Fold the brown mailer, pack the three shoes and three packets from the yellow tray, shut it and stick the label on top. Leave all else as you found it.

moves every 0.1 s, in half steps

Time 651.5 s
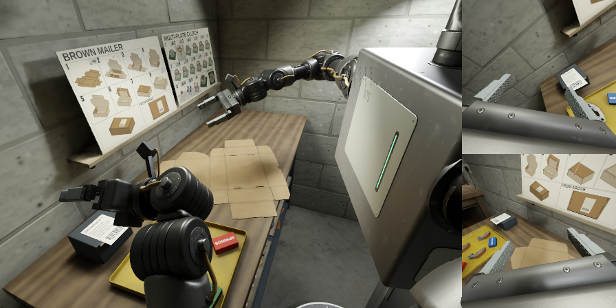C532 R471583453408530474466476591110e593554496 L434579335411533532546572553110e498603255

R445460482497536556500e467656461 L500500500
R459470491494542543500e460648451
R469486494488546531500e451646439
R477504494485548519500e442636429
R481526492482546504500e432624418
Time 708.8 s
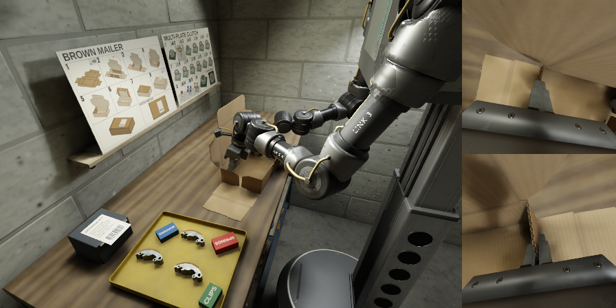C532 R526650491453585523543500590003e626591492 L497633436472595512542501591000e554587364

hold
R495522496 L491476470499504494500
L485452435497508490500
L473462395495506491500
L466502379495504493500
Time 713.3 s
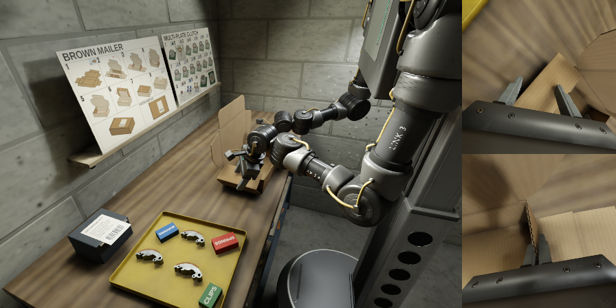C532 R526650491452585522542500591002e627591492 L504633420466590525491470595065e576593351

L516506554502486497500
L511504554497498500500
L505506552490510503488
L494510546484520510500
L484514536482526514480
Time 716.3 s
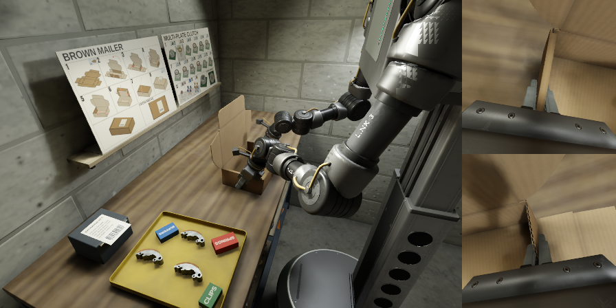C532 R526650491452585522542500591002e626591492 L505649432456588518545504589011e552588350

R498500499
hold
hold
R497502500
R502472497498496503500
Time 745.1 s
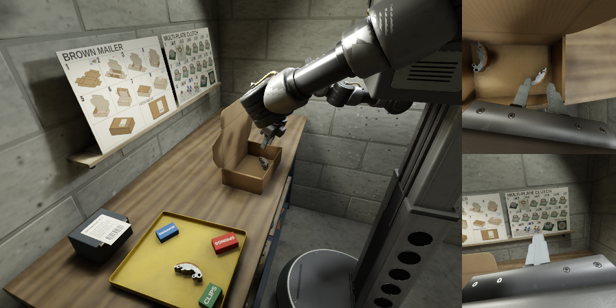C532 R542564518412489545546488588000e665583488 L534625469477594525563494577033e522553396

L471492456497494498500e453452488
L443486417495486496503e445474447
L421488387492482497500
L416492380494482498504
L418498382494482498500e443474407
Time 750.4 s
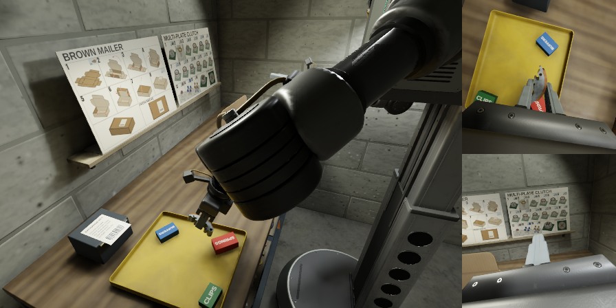C532 R542564518412489545546488588000e665583488 L479627368455589508529506595023e509535304

L555476625502510530500e483554586
L555474625502510530500e490562597
L555474627504510531500
L552476625502510530500
L559484625500508516500
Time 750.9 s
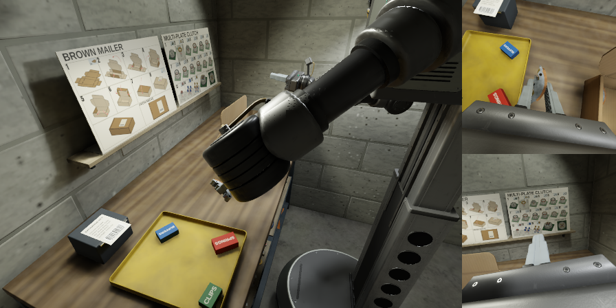C532 R542564518412489545546488588000e665583488 L492621398436576514535512593023e508550326

L566490623499506502500
L574500617498504486500
L575504615499506482500
L575510615497506478500
L572516615497506475500
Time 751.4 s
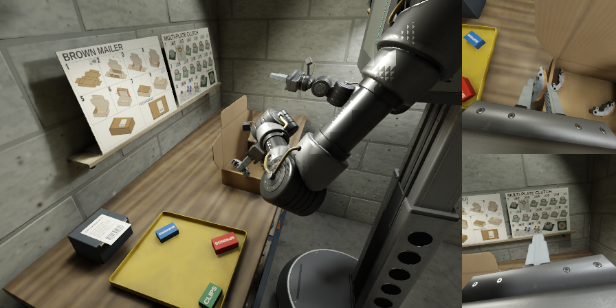C532 R542564517412489545546488588000e665583488 L509621426444581516540510591023e533578346

L562540599492512468500
L547570576488520460500
L529602544483528454500
L515614517483532454500
L507604501485530460500
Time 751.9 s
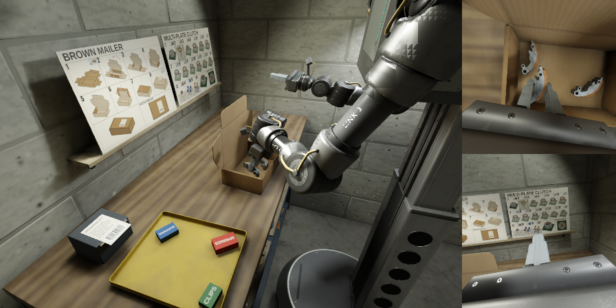C532 R542564518412489545546488588000e665583488 L519639443475596512556505582023e549585366

L504578495489522471500
L502542497494512482500
hold
hold
hold
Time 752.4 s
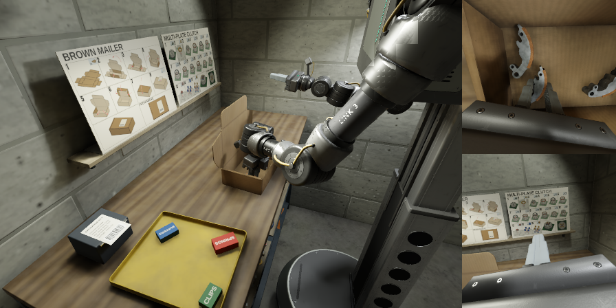C532 R542564518412489545546488588000e665583488 L520650442490599509565500576023e547583371

hold
L498500499500500500510
L500500500
hold
hold
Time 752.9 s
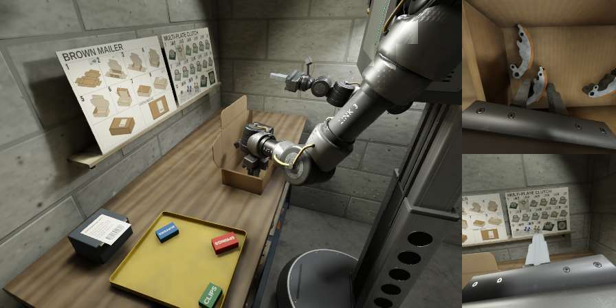C532 R542564518412489545546488588000e665583488 L520650442490599509565500576033e547583371

L502474501511494506500
L502426504532486515500
L499388502551478522500e519526392
L492376497560474527500
L477396474547472524505
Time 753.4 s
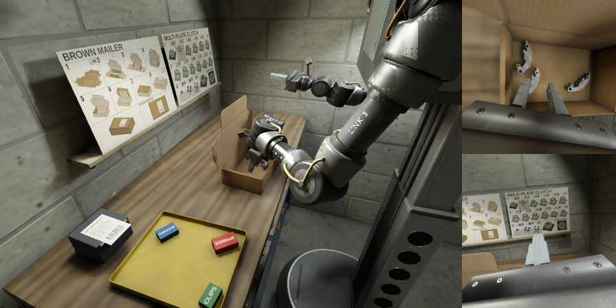C532 R542564518411489545546488588000e665583488 L519632443475591532556487582033e549586355

L449428439521470519500
R497500500500500500500 L422464411497466513509
L410484398487464513500
R502500501 L409492393484464513504
L410496388484464513500
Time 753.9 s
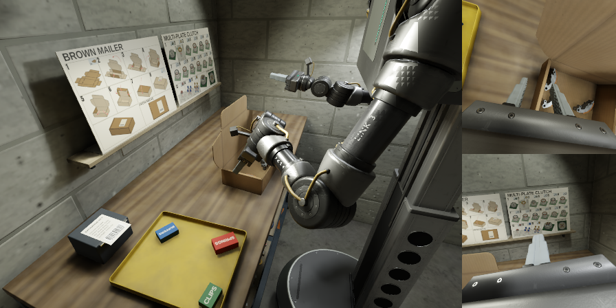C532 R542564518411489545546488588000e665583488 L503622424455586526534490593047e545584337

L424504379485460509505
L451516372489454501500
L482528368493450492505
L508536367497448488500
L524542369498450486504
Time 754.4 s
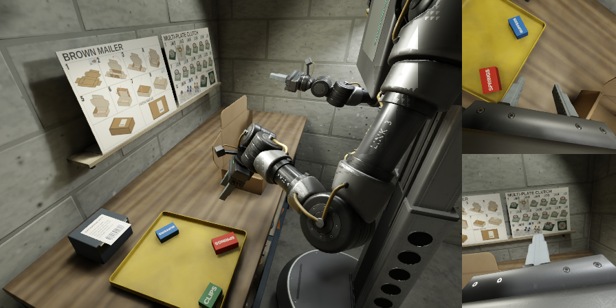C532 R542564518411489545546488588000e665583488 L492627394451587501498498600057e551584324

L530544371498450486500
L528542380498452486503
L525536397500458487500
L519524428500472490500
L510512465501486496500
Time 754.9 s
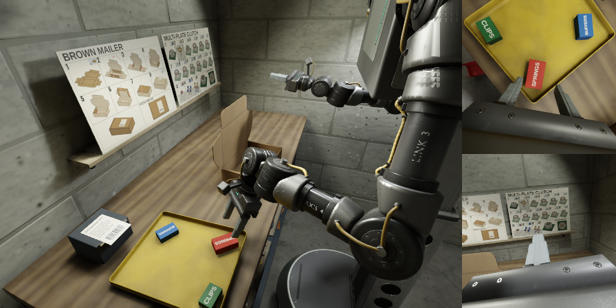C532 R542564517411489545546487588000e665583488 L498636367464592486463500593064e569586317

L503504490
hold
hold
hold
R500500500
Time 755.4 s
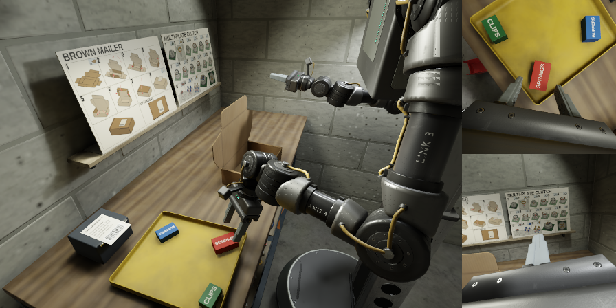C532 R542564518411489545546488588000e665583488 L499636366464592485461500592064e569586317

L500498503
L500498503
L500498503
hold
hold
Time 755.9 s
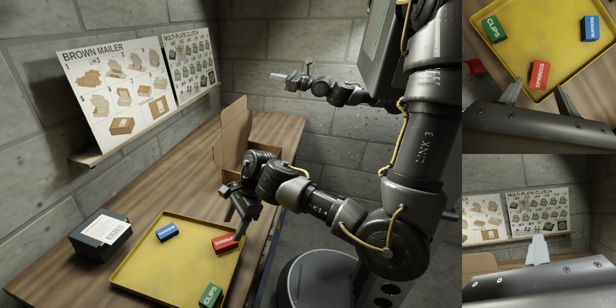C532 R542564518411489545546488588000e665583488 L499636366464592485461500592064e569586317

L490530497
L478558493
L473570489e439478477
L477556490500498500500e451482484
L488532493
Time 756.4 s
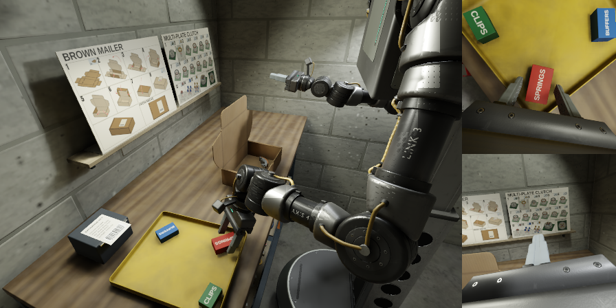C532 R542564517411489545546487588000e665583488 L494648364464592484461500592064e560583313

L497514498
hold
L502500501500500500469
L500500500
hold
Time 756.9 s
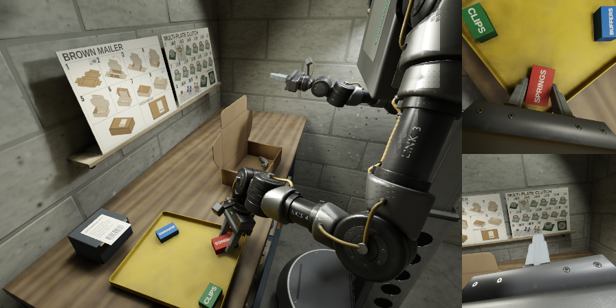C532 R542564518411489545546488588000e665583488 L494649364464592484460500592041e559582313

hold
hold
hold
L502450507500518503500
L504404518499536507490
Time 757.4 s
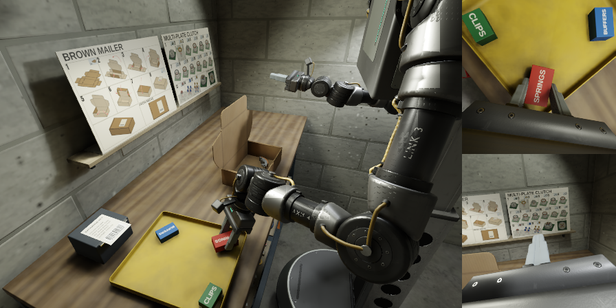C532 R542564518411489545546488588000e665583488 L494644365463592487467500594040e560583313

L515384545498550509500
L530404572497552510500
L542430602497552510500
L546448616498550509500
L547464624499548507500
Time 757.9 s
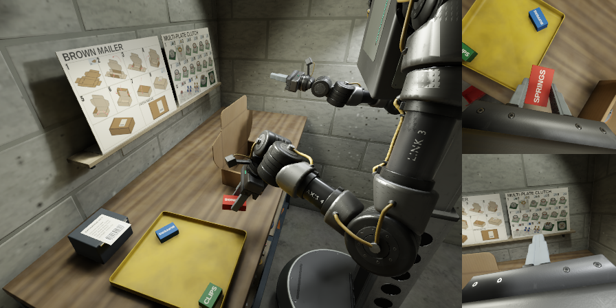C532 R542564518412489545546488588000e665583488 L502625385454588503507500600040e566586319

L547470628501546506500e461506553
L541478632503540505500e458506566
L532486637507534501500e467510584
L524496641510530497500
L515502639511526496500
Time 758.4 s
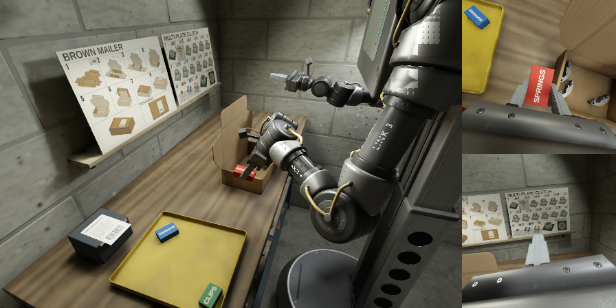C532 R542564518412489545546488588000e665583488 L511621417455587521536497593040e556588334

L512504640512526494500
L512504637512526494500
L515506636512526494500
L513512635509524495500
L501538618502514494500e444466588
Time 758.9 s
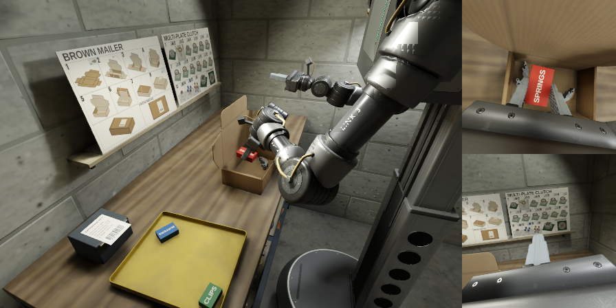C532 R542564518412489545546488588000e665583488 L514623449464586536554488583040e543584354

L490568594492502494500
L479600555484490495500
L481612521478482495500
L484600498480482497500
L493572492486484499500
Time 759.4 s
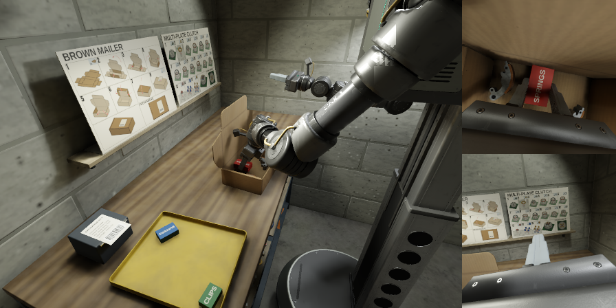C532 R542564518412489545546488588000e665583488 L510645459465592520546498589040e537577373

L498540493493490499500
hold
L498502499
hold
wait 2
L500500500497500500510
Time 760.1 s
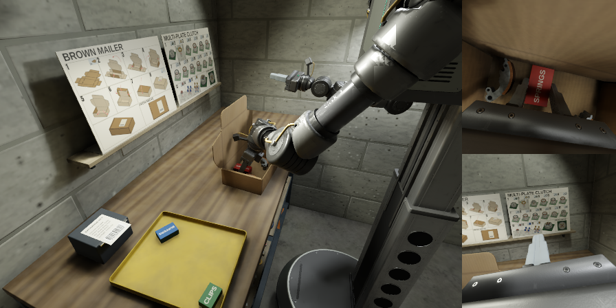C532 R542564518411489545546488588000e665583488 L510649459465592517543500590040e538577376

hold
L500500500500500500500
hold
L501492498
L507448498506502505500
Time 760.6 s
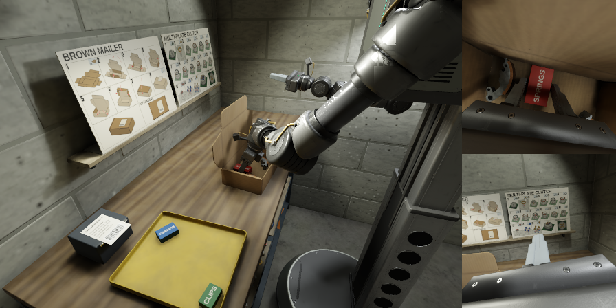C532 R542564518411489545546488588000e665583488 L510648459465592517543500590050e538577376

L511400493511504511500
L513374477516502515500e489510433
L506382454513498516503
L482418420504490511500
L457458393493484505500
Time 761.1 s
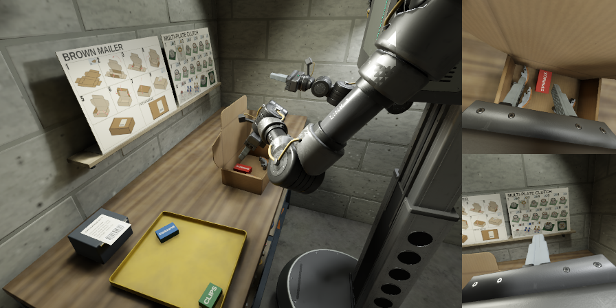C532 R542564518411489545546488588000e665583488 L510623448455586523541497591053e537580362

L441486372488478503500
L436496368488476503500
L434498367488476503500
L433498366489474501503
L428504372490470497500
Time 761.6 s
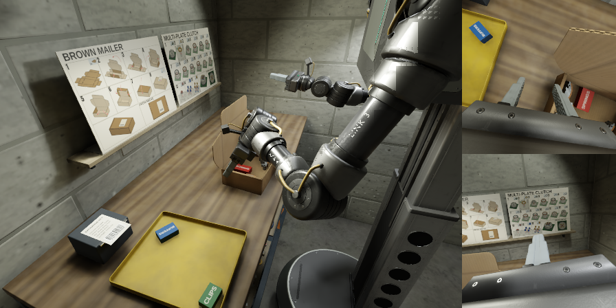C532 R542564517411489545546488588000e665583488 L494622417451587506523506597056e543584344

L420510381495464493500
L409520393501452486500
L403528403509444479503
L401536409513436474500
L402538415513436474500
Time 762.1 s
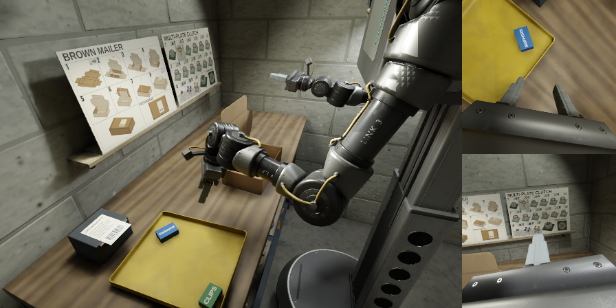C532 R542564518411489545546488588000e665583488 L472628393466594492481501598059e548586345

L401536419513436474500
L402534420513438474503
L413530429512444479500
L428524443511454483500e419450512
L456514468506472489500e446464504
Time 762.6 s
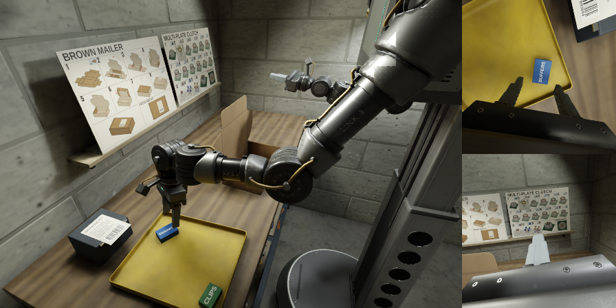C532 R542564518411489545546488588000e665583488 L452636376489599491441500580062e532577354

hold
hold
hold
hold
L496532499500498500500
